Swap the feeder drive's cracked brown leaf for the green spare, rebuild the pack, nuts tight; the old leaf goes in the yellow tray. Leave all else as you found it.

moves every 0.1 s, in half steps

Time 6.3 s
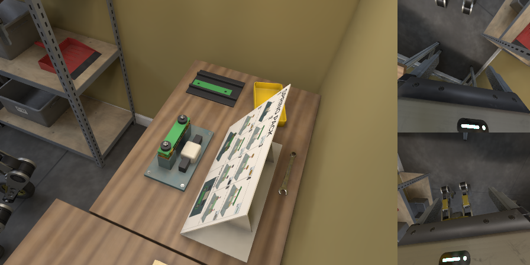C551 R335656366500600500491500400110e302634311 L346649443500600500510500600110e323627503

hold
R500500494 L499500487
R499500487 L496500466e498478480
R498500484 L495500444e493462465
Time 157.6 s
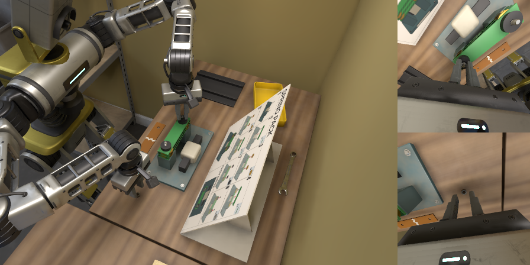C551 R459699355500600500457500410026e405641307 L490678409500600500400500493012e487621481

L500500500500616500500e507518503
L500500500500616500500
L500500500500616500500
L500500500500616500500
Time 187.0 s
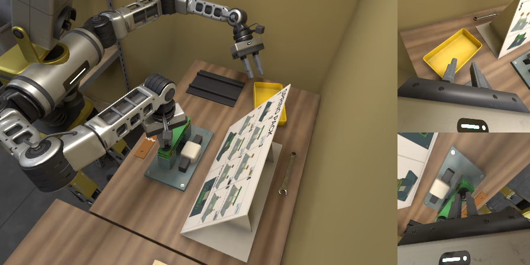C551 R479678382500600500406500465012e430624329 L556680462535567434412500452032e472646531

R500500500500616500500e494478504
R500500500500616500500
R500500500500616500500
R498500499500616500500
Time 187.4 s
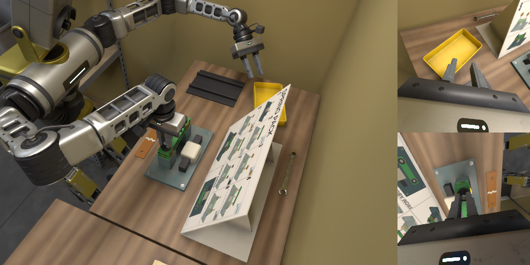C551 R479678382500600500413500550012e429620330 L556680462535567434412500452032e472646531

R498500499500616500500e493474508
R498500499500616500500
R498500499499616502500
R498500499499616502500
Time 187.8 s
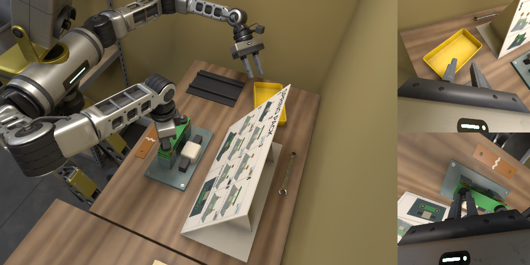C551 R479678382501600500472500596012e428615331 L556680462535567434412500452032e472646531

R498500499500616500500e492472514
R498500499500616500500
R498500499499616502500
R498500499499616502500
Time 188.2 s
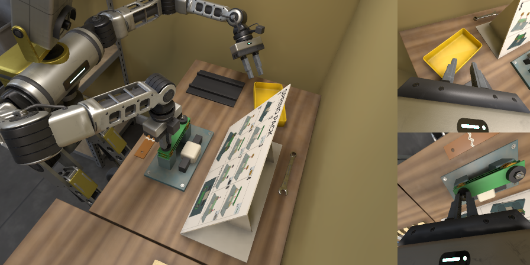C551 R479678382500600500564500577012e426610334 L556680462535567434412500452032e472646531

R500500500500616500500
R500500500500616500500e490468524
R500500500499616502500
R500500500499614502500
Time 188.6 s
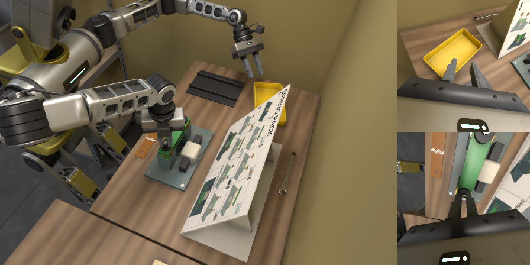C551 R479678382500600500599500511012e425603339 L556680462535567434412500452032e472646531

R500500500500578500500
hold
R500500500500506500500
hold
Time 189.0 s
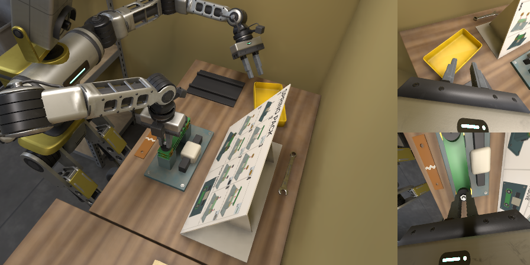C551 R479678382500600500594500466012e424601341 L556680462535567434412500452032e472646531

hold
R500500500500498500515
R500500500500498500509
R500500500500496500500
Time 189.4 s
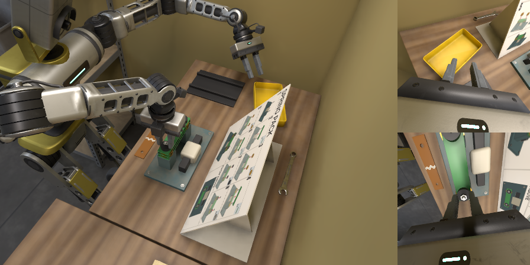C551 R479678382500600500594500466025e424601341 L556680462535567434412500452032e472646531

R500500500500462500500
R500500500500416500500
R501500498500390500500
R501500498500384500500
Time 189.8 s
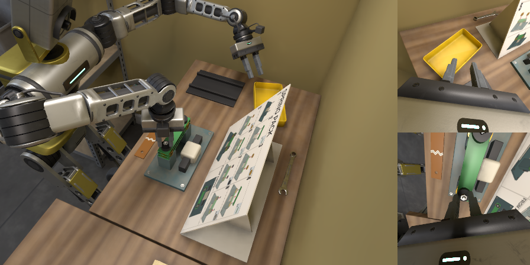C551 R479678382500600500598500518021e425605338 L556680462535567434412500452032e472646531

R500500500500384500500e507524483
R500500500500384500500
R500500500500384500500
R500502500500384500500
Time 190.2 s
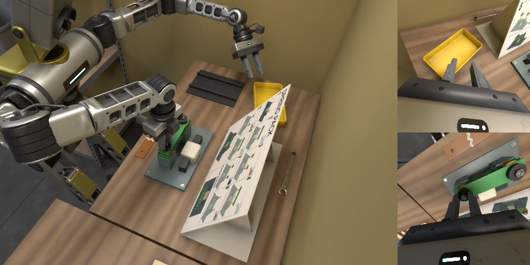C551 R479678382500600500549500587021e427611334 L556680462535567434412500452032e472646531

R500500500501384498500
R500500500500384500500e505520489
R500500500500384500500
R501500503500384500500
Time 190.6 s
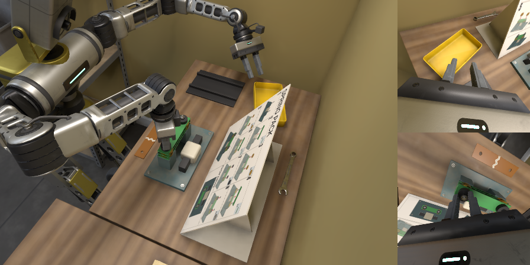C551 R479678382500600500465500594021e428616331 L556679462535567434412500452032e472646531

R500502500500384500500
R500502500500384500500e505518493
R500500500500384500500
R500498500500384500500
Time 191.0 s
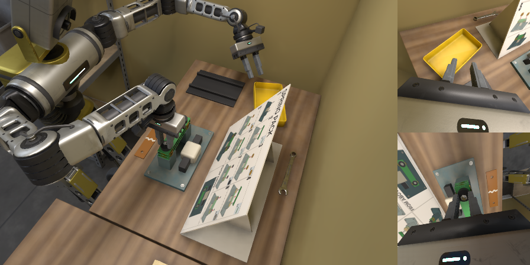C551 R479678382501600500406501533021e430621330 L556679462535567434412500452032e472646531

R498500499499384502500
R500502500500384500500
R500502500500384500500e503514497
R500500500500384500500
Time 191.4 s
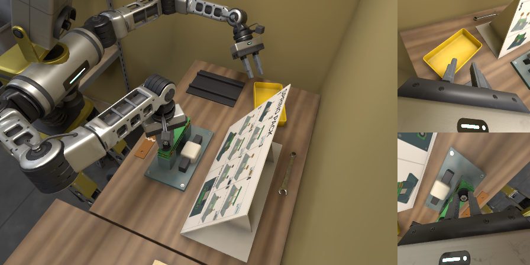C551 R479678382500600500414500449021e431626328 L556680462535567434412500452032e472646531

R499498502500384500500
R500500500500384500500
R500502500499384502500
R500500500499386502500e503510499
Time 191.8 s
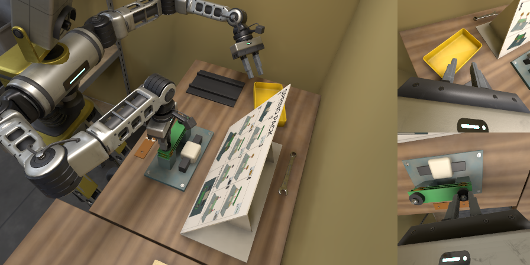C551 R479678382500600500483500401021e432630328 L556680462535567434412500452032e472646531

R500500500500422500500
R500500500500470500479
hold
R500500500500500500500
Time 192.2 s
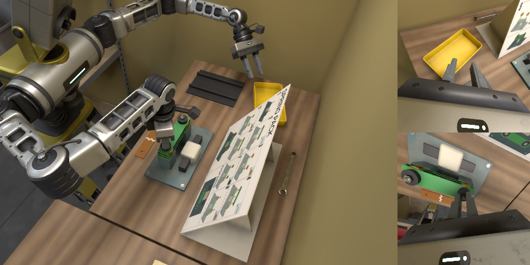C551 R479678382500600500518500402012e432630328 L556680462535567434412500452032e472646531

hold
R500500500500504500500
R500500500500540500500
R500500500500586500500
R500500500500610500500
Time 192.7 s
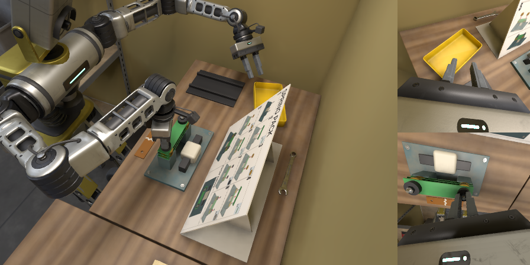C551 R479678382500600500487500401012e432630328 L556680462535567434412500452032e472646531

R500500500500614500500e495480502
R501500498500616500500
R501500498498616499500
R501500498498616499500
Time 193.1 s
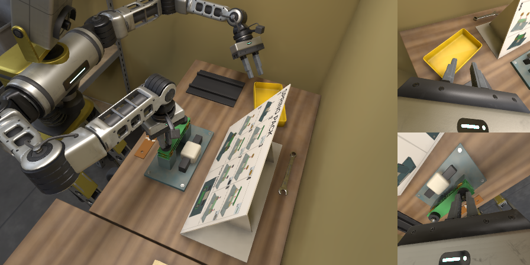C551 R479678382500600500416500446012e431626328 L556680462535567434412500452032e472646531

R501500498500616500500e494478504
R501500498500616500500
R501500498500616500500
R499500497498616499500
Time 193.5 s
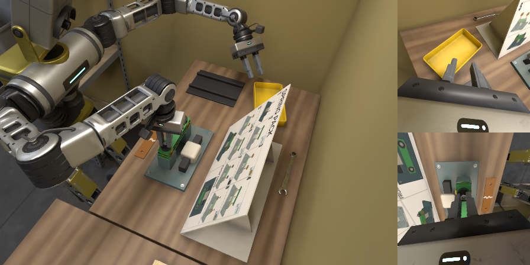C551 R479678382500600500404500530012e430622329 L556680462535567434412500452032e472646531

R499500497498616499500e494476509
R498500499500616500500
R498500499500616500500
R498500499499616502500e493474512
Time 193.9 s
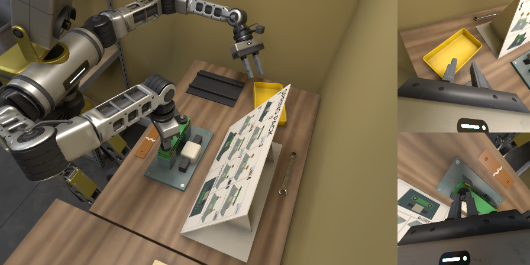C551 R479678382501600500461500592012e428617331 L556680462535567434412500452032e472646531

R498500499499616502500
R498500499499616502500
R498500499500616500500
R498500499500616500500
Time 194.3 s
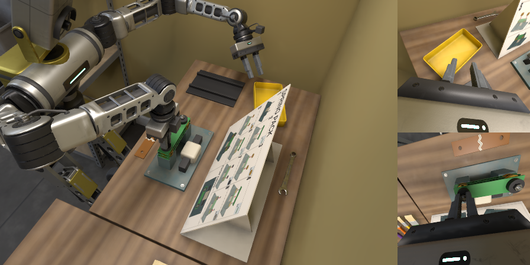C551 R479678382500600500546500589012e427612333 L556680462535567434412500452032e472646531

R498500499499616502500e492468520
R498500499499616502500
R500500500500616500500
R500500500500616500500
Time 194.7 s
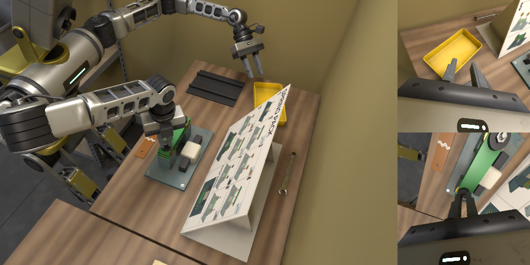C551 R479679382500600500598500522012e425606337 L556680462535567434412500452032e472646531

R500500500500614500500
R500500500500578500500
R500500500500530500500
hold
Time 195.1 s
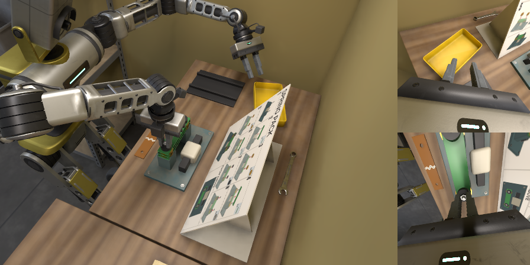C551 R479679382500600500594500466012e424602340 L556680462535567434412500452032e472646531

hold
R500500500500500500514
R500500500500500500509
hold
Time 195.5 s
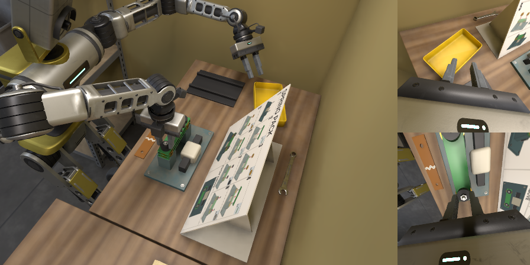C551 R479679382500600500594500466024e424602340 L556680462535567434412500452032e472646531

hold
R500500500500482500500
R500500500500438500500
R500500500500400500500
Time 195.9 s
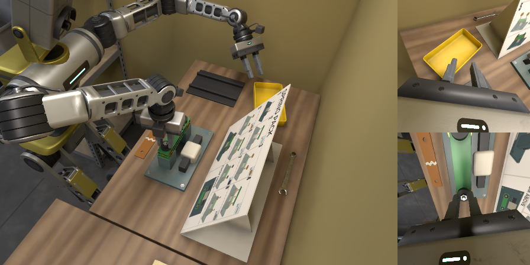C551 R479679382500600500599500486021e424604339 L556680462535567434412500452032e472646531

R500500500500386500500
R500500500498384499500e509522484
R500500500498384499500
R500500500500384500500
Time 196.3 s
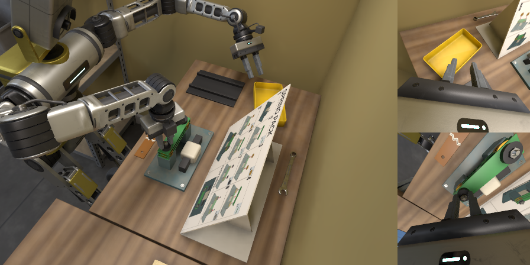C551 R479678382500600500575500567021e426609335 L556679462535567434412500452032e472646531

R500500500500384500500
R500500500500384500500
R500500500500384500500e506522490
R500502500500384500500
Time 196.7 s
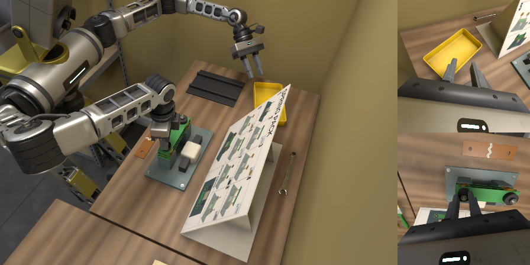C551 R479678382500600500497500600021e428615332 L556680462535567434412500452032e472646531

R500500500500384500500
R500500500499384502500
R500500500500384500500e503518493
R500500500500384500500
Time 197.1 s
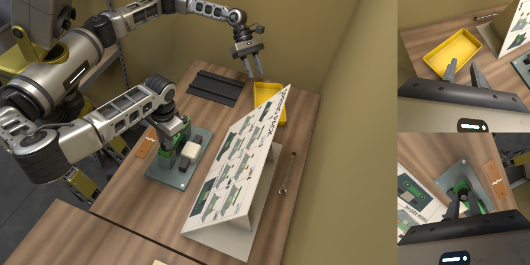C551 R479678382500600500421500562021e429620330 L556680462535567434412500452032e472646531

R500500500500384500500
R500502500500384500500
R500500500500384500500
R500500500500384500500e505514498
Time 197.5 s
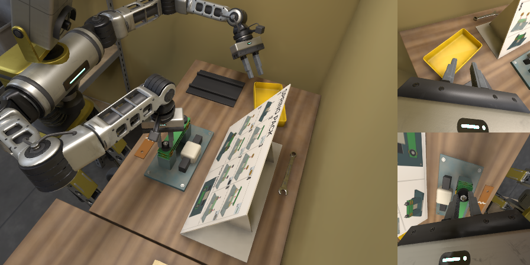C551 R479679382500600500400500490021e430625328 L556680462535567434412500452032e472646531

R500500500500384500500
R500500500499384502500
R500500500499384502500
R500500500500384500500e503512499
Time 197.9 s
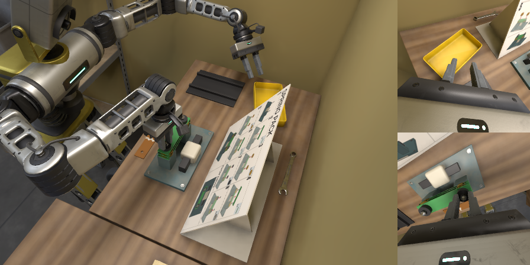C551 R479678382500600500453500412021e432629328 L556680462535567434412500452032e472646531

R500500500500384500500
R500500500500402500500
R500502500500446500500
R500500500500484500479
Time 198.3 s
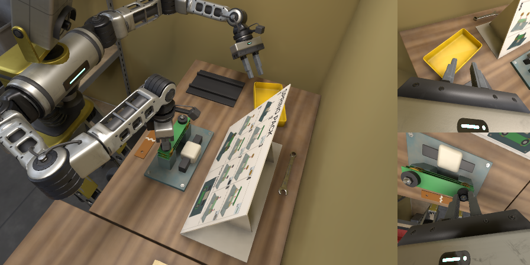C551 R479679382500600500517500401021e432631328 L556680462535567434412500452032e472646531

hold
hold
hold
R500500500500518500500
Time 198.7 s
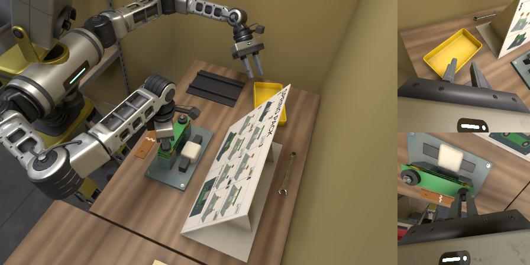C551 R479679382500600500516500401012e432631328 L556680462535567434412500452032e472646531

R500500500500562500500
R500500500500600500500e497482503
R500500500500614500500
R500500500500616500500
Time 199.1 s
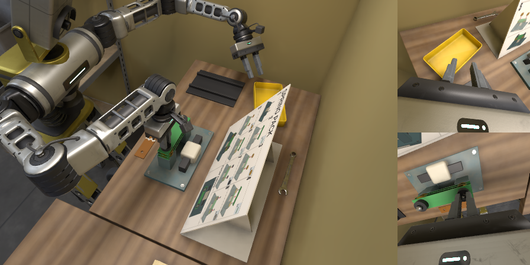C551 R479679382500600500447500415012e431628328 L556680462535567434412500452032e472646531

R500500500500616500500
R501500498500616500500e496480505
R501500498500616500500
R501500498500616500500
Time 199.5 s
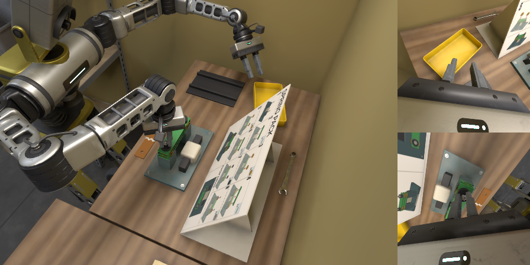C551 R479679382500600500401500486012e430625329 L556680462535567434412500452032e472646531

R501500498500616500500
R501500498498616499500e493476506
R498500499497616501500
R498500499499616502500
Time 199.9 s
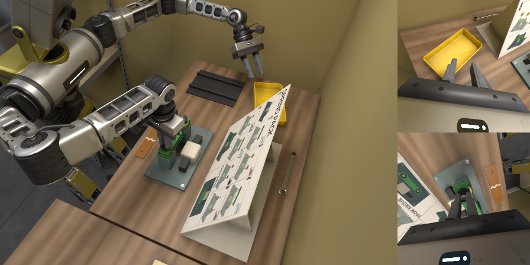C551 R479679382500600500426500567012e429620330 L556680462535567434412500452032e472646531

R498500499500616500500
R498500499500616500500e492472510
R498500499500616500500
R498500499500616500500
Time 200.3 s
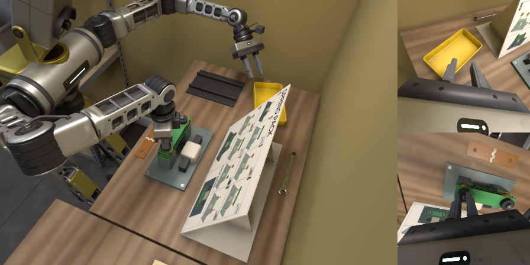C551 R479679382501600500504500600012e428615331 L556680462535567434412500452032e472646531

R498500499499616502500
R498500499499616502500
R498500499500616500500e492470519
R498500499500616500500
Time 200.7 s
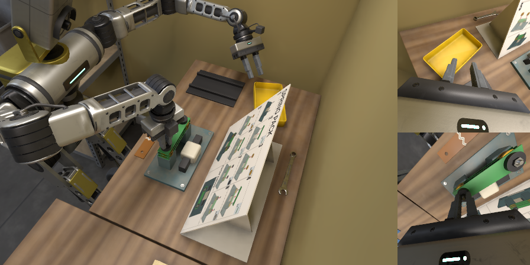C551 R479679382501600500579499561012e426610334 L556680462535567434412500452032e472646531

R500500500499616502500
R500500500499616502500
R500500500500616500500
R500500500500598500500
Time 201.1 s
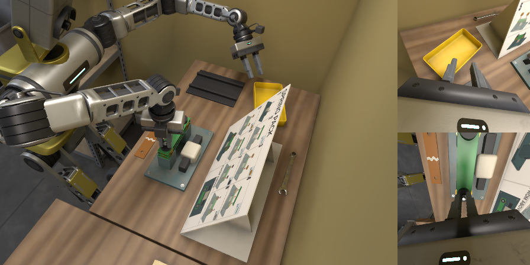C551 R479679382500600500599500490012e425604338 L556680462535567434412500452032e472646531

R500500500500554500500
hold
hold
R500500500500500500515
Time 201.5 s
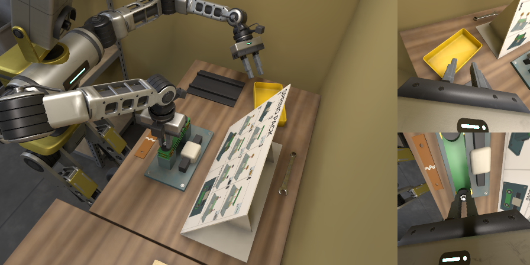C551 R479679382500600500594500466013e424603340 L556680462535567434412500452032e472646531

R500500500500500500509
R500500500500496500500
R500498500500460500500
R500498500500416500500e505516487
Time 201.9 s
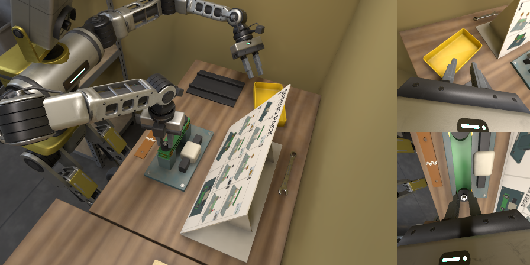C551 R479679382500600500599500487021e425604339 L556680462535567434412500452032e472646531

R501500498500390500500
R500502500500384500500
R500500500500384500500
R500500500500384500500
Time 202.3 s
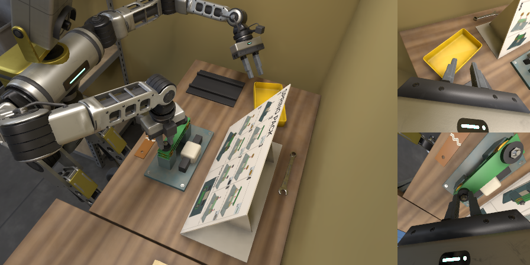C551 R479679382500600500575500567021e426609335 L556680462535567434412500452032e472646531

R500500500500384500500
R500500500500384500500e505520489
R500500500500384500500
R500500500500384500500
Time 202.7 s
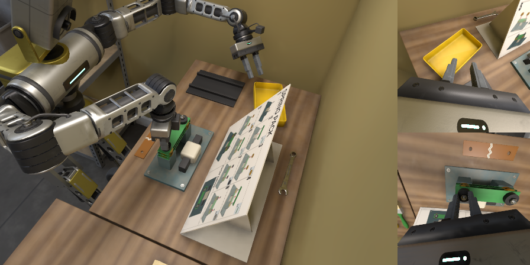C551 R479679382500600500508500600021e428615332 L556680462535567434412500452032e472646531

R500500500500384500500
R500500500500384500500
R500500500500384500500e505518493
R500500500502384501500
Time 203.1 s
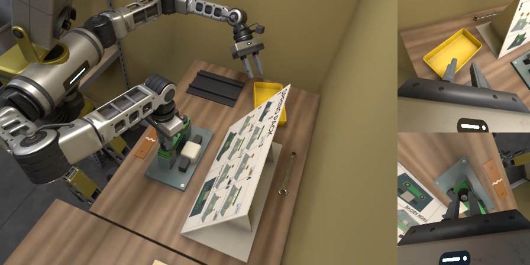C551 R479678382500600500421500562021e429620330 L556679462535567434412500452032e472646531

R500500500500384500500
R500500500500384500500
R500500500500384500500e503512497
R500500500500384500500
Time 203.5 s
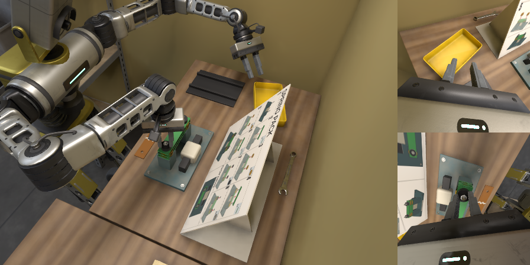C551 R479678382500600500402500480021e430624329 L556680462535567434412500452032e472646531

R500500500500384500500
R500500500500384500500
R500500500500384500500
R500500500499384502500
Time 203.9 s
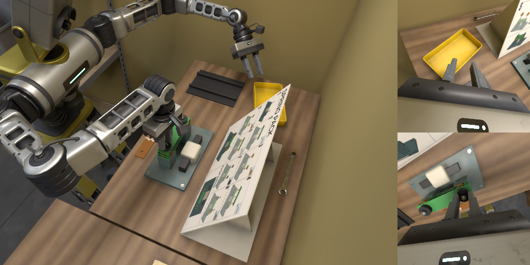C551 R479678382500600500453500412021e431628328 L556680462535567434412500452032e472646531

R500500500499384502500e503510499
R500502500500388500500
R500500500500424500500
R500500500500468500479
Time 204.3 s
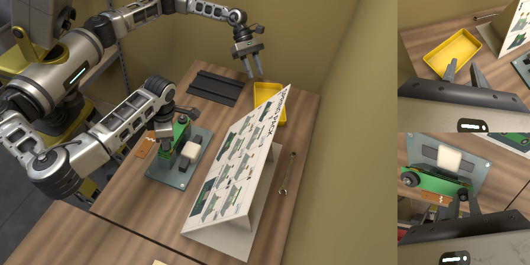C551 R479678382500600500517500401021e432631328 L556680462535567434412500452032e472646531

hold
hold
hold
R500500500500504500500
